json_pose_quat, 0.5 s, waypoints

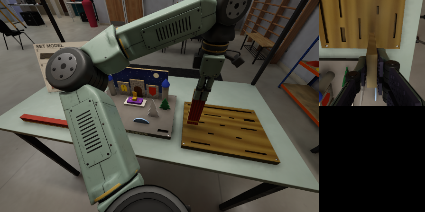R 538 -242 200, 1 -1 -100, -91 42 -1, 13. Base. Camera 236 -19 468, 71 -17 -69, -23 -97 0
{"arm": {"position": [0.538, -0.242, 0.200], "rotation": [0.001, -0.541, 0.841, -0.005], "gripper": 0.013}, "base": [0.000, 0.000, 0.000]}

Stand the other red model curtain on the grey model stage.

{"arm": {"position": [0.549, -0.124, 0.189], "rotation": [-0.005, -0.539, 0.842, -0.005], "gripper": 0.000}}
